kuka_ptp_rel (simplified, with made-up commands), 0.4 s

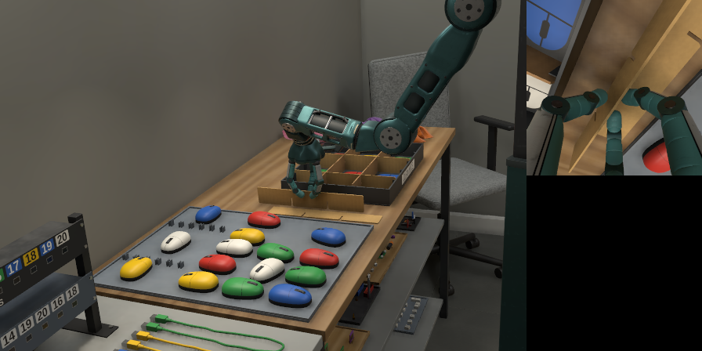R joints -20 24 80 -41 -100 -100, 514 83 48, 0 0 -100, -35 94 0, 20, tips 0 -18 153, 16 9 152, -16 9 152. Torso joints 711. Base. Camera -669 1366 701, 69 -65 -32, -70 -71 -7

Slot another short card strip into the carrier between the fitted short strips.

PTP_REL {A1 0.02, A2 -0.03, A3 0.08, A4 0.01, A5 -0.01, A6 -0.03}
GRIP(14.2)
SET_thumb({thumb_x 0.0, thumb_y 5.0, thumb_z -1.0})
SET_index({index_x -2.3, index_y -1.1, index_z 0.1})
SET_middle({middle_x 3.4, middle_y -1.6, middle_z 0.1})
